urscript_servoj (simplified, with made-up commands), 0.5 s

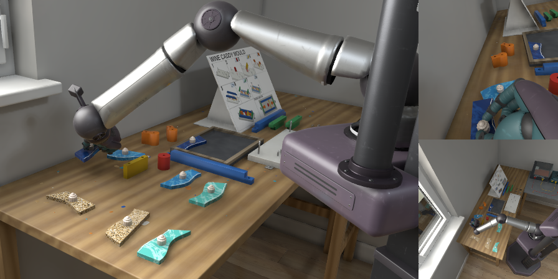R joints -39 80 21 54 85 -64 4, 654 418 78, 67 30 -68, 42 -91 0, 6, tips 15 31 124, 16 60 126, 7 44 69, -10 41 61, -21 40 55. Torso joints 760. Camera -468 627 522, 84 -42 -35, -43 -90 6
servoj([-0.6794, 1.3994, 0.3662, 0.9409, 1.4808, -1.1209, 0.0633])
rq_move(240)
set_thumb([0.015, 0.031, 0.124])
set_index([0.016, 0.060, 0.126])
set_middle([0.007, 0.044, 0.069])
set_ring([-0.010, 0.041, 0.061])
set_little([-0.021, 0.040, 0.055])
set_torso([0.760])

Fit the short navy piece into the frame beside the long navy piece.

servoj([-0.4892, 1.1979, 0.2955, 1.2499, 1.4311, -1.0115, 0.1643])
rq_move(255)
set_thumb([0.016, 0.040, 0.122])
set_index([0.017, 0.052, 0.123])
set_middle([0.007, 0.044, 0.064])
set_ring([-0.010, 0.041, 0.058])
set_little([-0.021, 0.041, 0.052])
set_torso([0.758])
